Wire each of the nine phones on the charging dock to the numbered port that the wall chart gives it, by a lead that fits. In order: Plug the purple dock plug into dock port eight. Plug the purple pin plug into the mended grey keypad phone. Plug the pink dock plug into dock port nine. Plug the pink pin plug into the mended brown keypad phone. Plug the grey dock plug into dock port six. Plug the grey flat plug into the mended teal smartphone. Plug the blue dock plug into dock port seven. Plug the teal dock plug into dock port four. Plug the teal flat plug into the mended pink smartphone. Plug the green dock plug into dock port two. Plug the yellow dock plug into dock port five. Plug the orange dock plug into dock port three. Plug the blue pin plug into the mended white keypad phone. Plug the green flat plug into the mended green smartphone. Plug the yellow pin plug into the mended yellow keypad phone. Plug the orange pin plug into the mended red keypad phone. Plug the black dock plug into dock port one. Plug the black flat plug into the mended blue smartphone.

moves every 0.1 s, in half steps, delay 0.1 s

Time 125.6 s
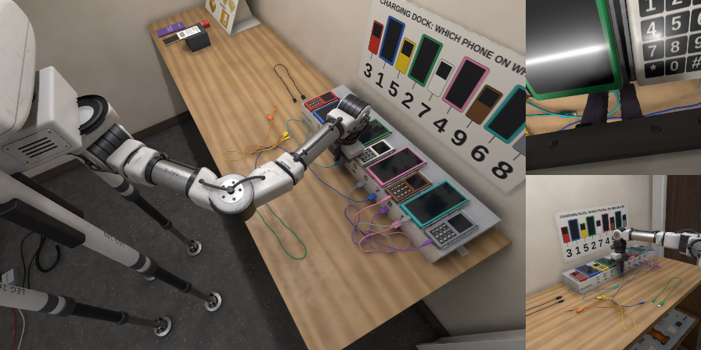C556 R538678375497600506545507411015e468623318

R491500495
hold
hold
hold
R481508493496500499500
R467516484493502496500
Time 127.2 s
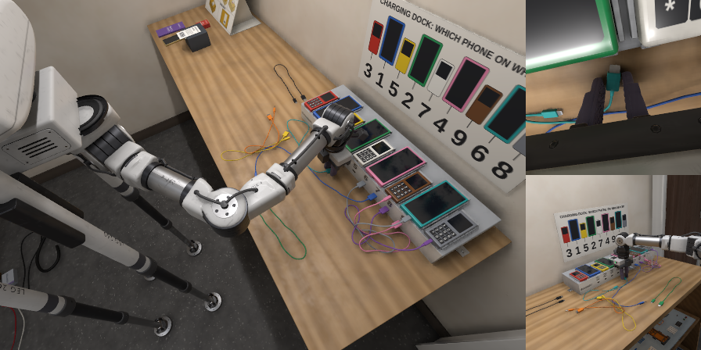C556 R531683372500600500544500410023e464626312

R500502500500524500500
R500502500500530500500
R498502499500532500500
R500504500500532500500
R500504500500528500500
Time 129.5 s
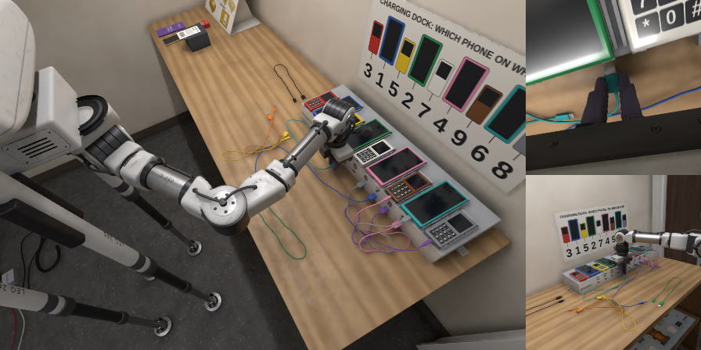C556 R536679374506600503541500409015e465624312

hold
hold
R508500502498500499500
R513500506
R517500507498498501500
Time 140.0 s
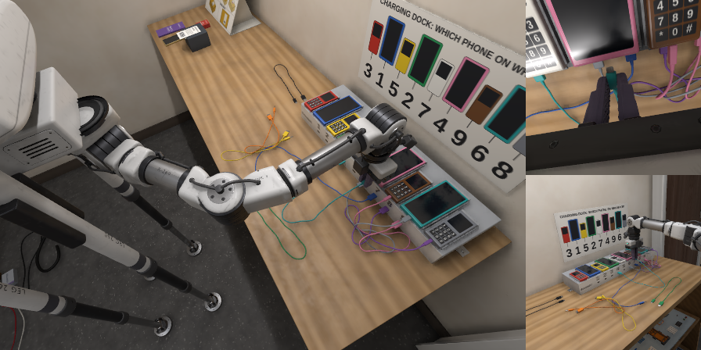C556 R550665347501600500543500410011e466615314

R512504508500498500500
R516502511
R516500509
R516500509
R516500509501500498500
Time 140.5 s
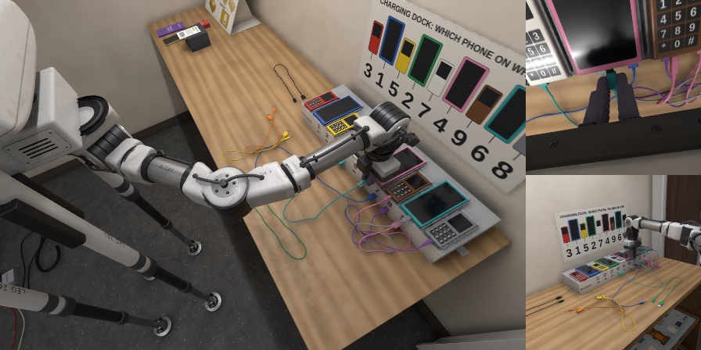C556 R552666349500600500544500410011e468615317

hold
hold
R503500503
R498500499
hold
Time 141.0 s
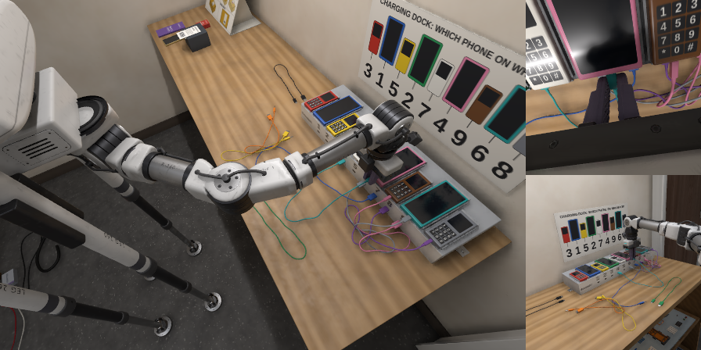C556 R553666349500600500544500410011e468615318

hold
hold
R500500500500500500512
hold
hold
hold
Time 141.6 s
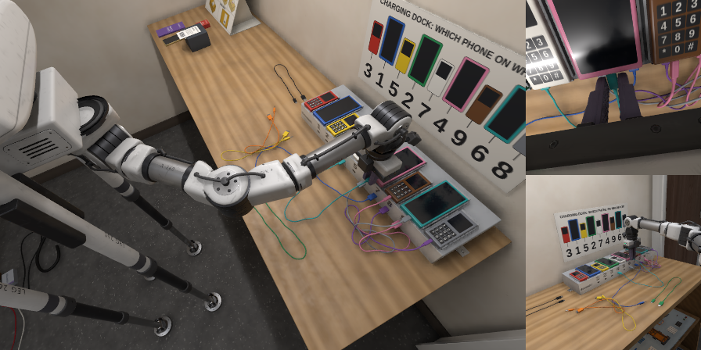C556 R553666349501600500544500410023e468615318

hold
hold
R494488498500500500504
R487468496
R464460496500496500500
R435472500500490500500e466492438
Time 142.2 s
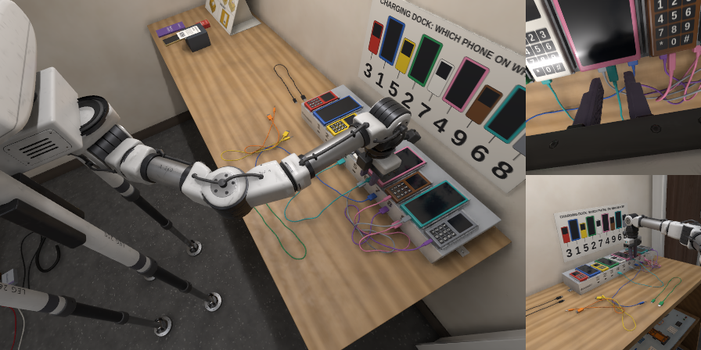C556 R551662349501600500544499410027e467614317

R405492504500472500500e451502419
R381506507499448502500e440514414
R367516507499428502500e435524416
R364518508501418502500e432522424
R362524508501414504500e432522432
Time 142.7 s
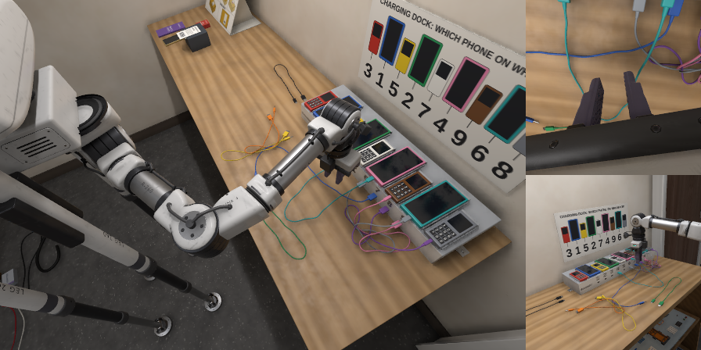C556 R525661350502600500575498434027e455615297

R362522510499412504500e434520441
R362524510499410502500e431522444
R364522508499410502500e434522454
R364522508499410502500e432520455
R364524510499412502500e434518462
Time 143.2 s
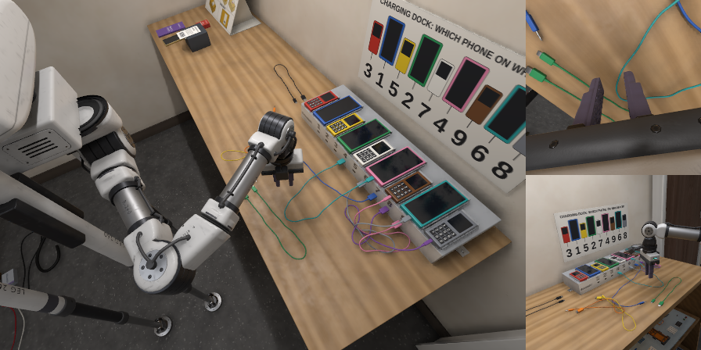C556 R491667352501600500600499505027e437621282

R369524508499422502500e438518470
R379524507499440502500e443516475
R407530506501460502500
R442538506501480502500
R474534503499492502500
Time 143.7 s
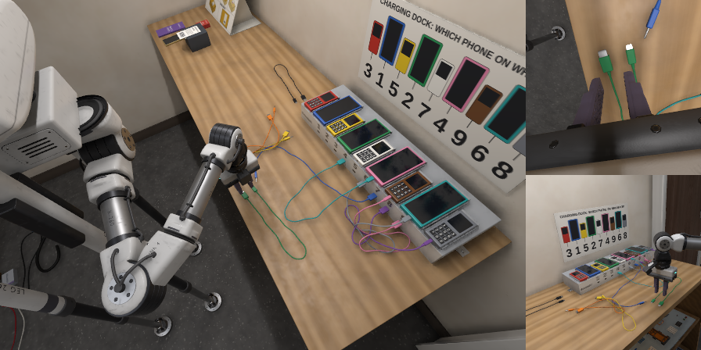C556 R461675354501600500583499556027e420627274

R491518502
hold
hold
hold
R504514499
R505528497
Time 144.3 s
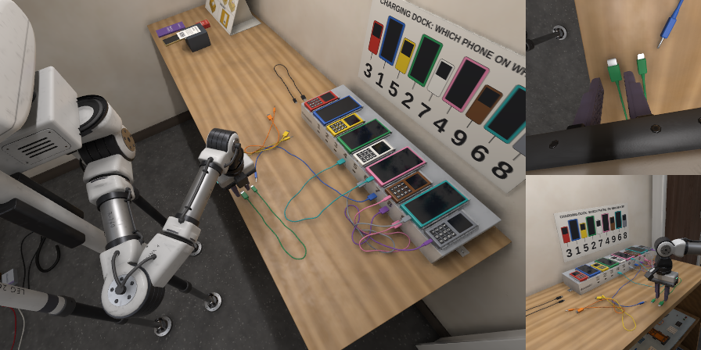C556 R460677354500600500582500557027e420627274

R504534499
R502530501
R500522500
R500512500
R500504500
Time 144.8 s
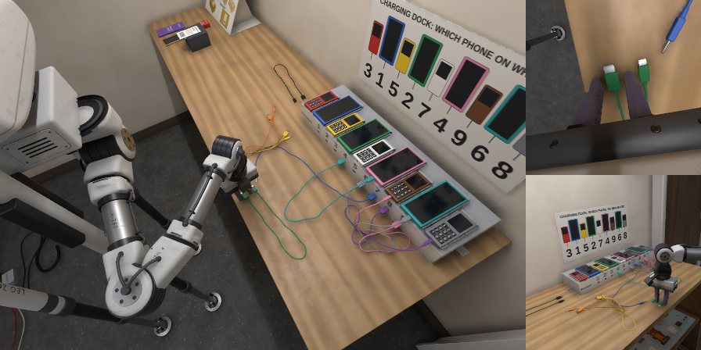C556 R461684354500600500582500557027e419631274

R500502500
R500500500500500500473
R500500500
hold
hold
hold
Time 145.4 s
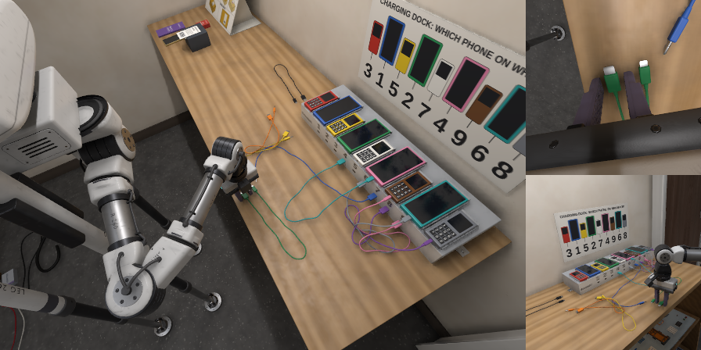C556 R461685354500600500582500557022e419631274

hold
hold
hold
R500474500
R504450501500502500500
R518438511500512500500
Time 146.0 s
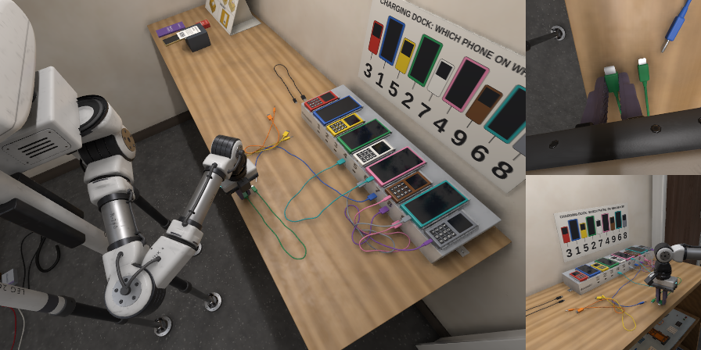C556 R461681354500600500583500557015e419631274

R536446525502526501500
R561466543499548502500e579480536
R581486557499570502500e594488550
R592498564500582500500e595496561
R594500565501586498500e585502564
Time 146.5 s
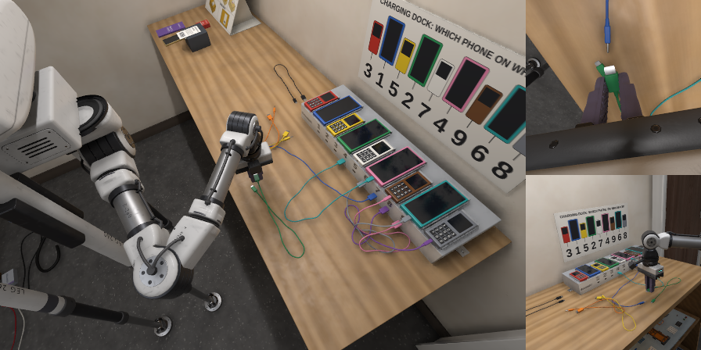C556 R475672364499600500598501520015e435625281

R592500564501586498500e579500567
R592500564501588498500e575494572
R594500563498588499500
R594500563498588499500
R596500565501586498500
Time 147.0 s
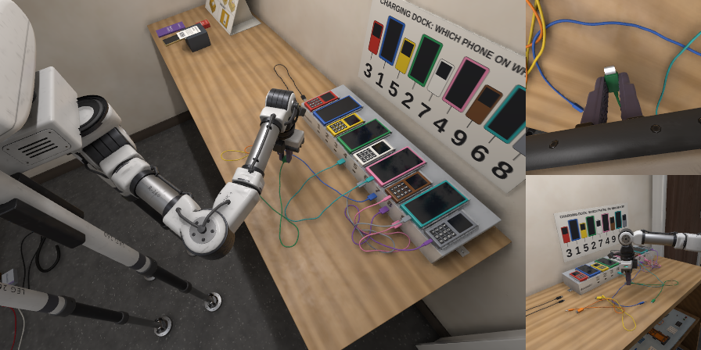C556 R498672380499600499585501447015e455625299

R596504565501582498500e555494585
R593514560501564498500
R587528550499542498500
R569536537501520498500
R546534522
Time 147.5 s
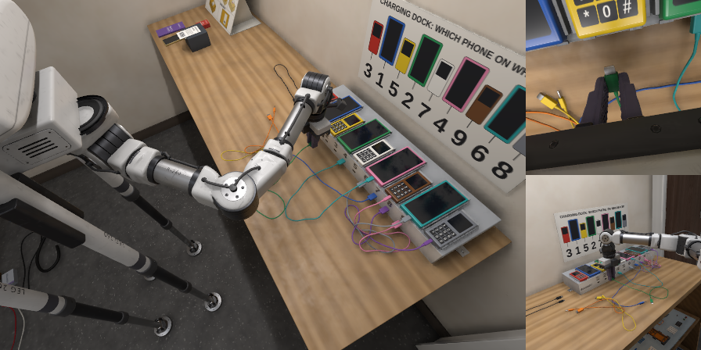C556 R521675395498600499544500410015e469624320

R522522509
hold
hold
R501500498
R502500499
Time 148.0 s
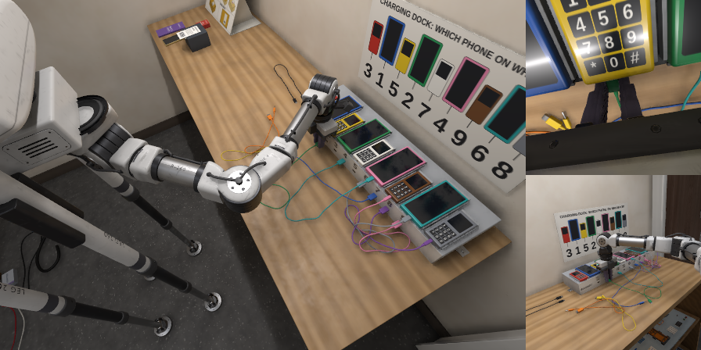C556 R525679397499600500543500410015e470626326

R506500502
R512502503499500498500
R515502506
R517502507
R518500509
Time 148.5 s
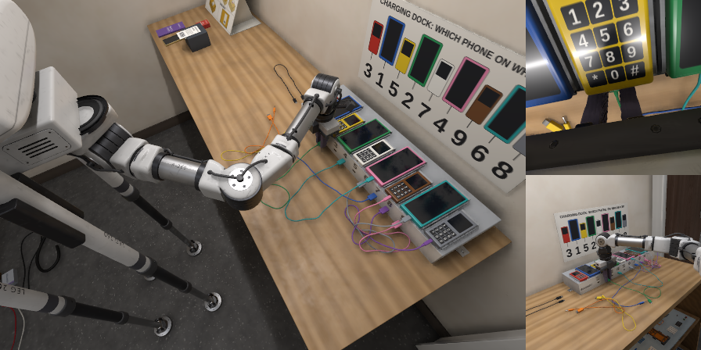C556 R527679398500600499543499410015e471626327

R520500510
hold
hold
R504500501
R500500500e497492489
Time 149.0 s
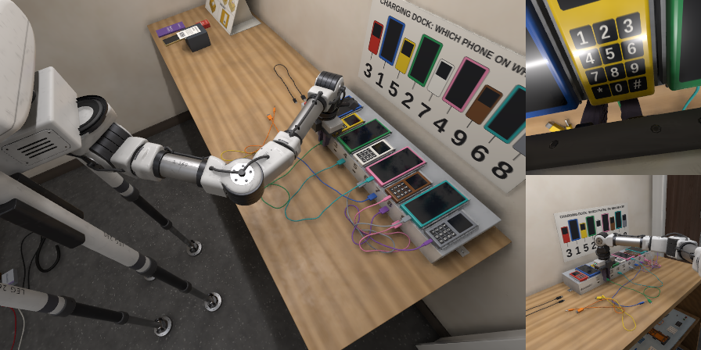C556 R529679399499600499543499410015e472626330

R498500499e498492491
Re497500495
hold
hold
R498500499500500500512
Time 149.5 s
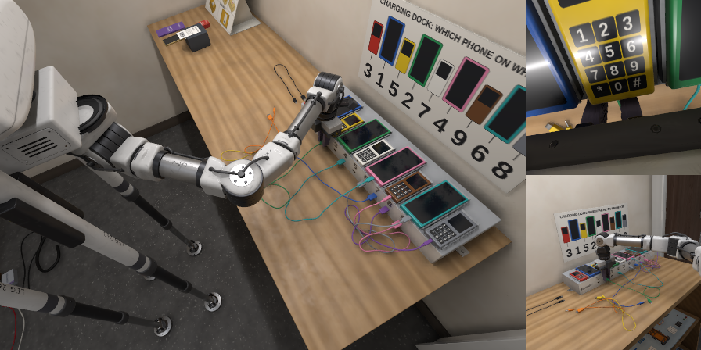C556 R529679399500600499543499410015e472625329

hold
hold
hold
R500496500
R492478498
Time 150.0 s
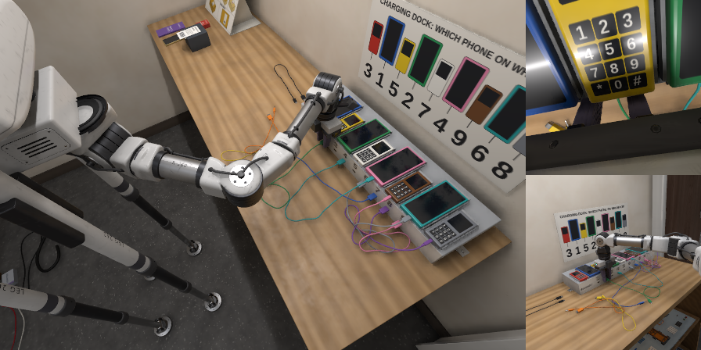C556 R529679399500600499543499410027e472625329

R481458501500498500500
R458460515500486500500
R436476535499472502500e498492493
R409492555499450502500e500498500
R396498565502436501500e504500509
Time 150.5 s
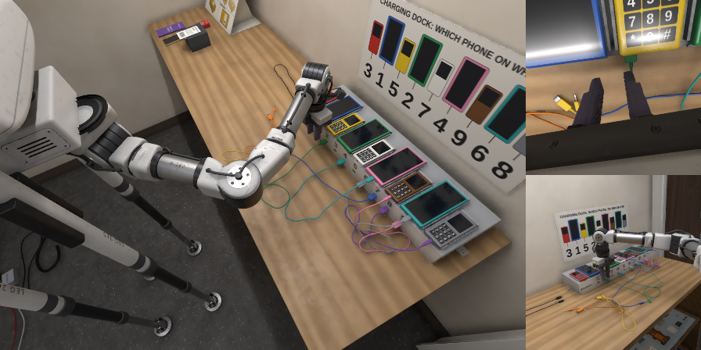C556 R519672403500600499555499416027e471623327

R394506565502432501500e504506514
R408512559499440502500e505508518
R439524538499460502500e504512516
R467532520499480502500
R488526507
